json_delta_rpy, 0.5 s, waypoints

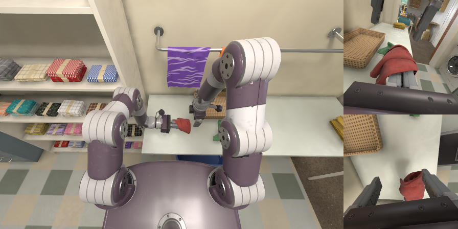R 415 -128 227, 17 2 -99, -98 -3 -17, 92. L 392 -60 166, -1 -98 -17, -100 0 4, 7. Base. Head 0 57. Camera 14 0 875, 54 0 -84, 0 -100 0

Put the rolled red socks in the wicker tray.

{"right": {"position": {"x": -25.2, "y": 26.3, "z": 0.7}, "rotation": {"roll": -1.4, "pitch": 10.3, "yaw": -2.5}}, "left": {"position": {"x": -0.8, "y": 0.1, "z": 0.4}, "rotation": {"roll": 0.0, "pitch": -0.1, "yaw": 0.0}, "grip": 0.00}}
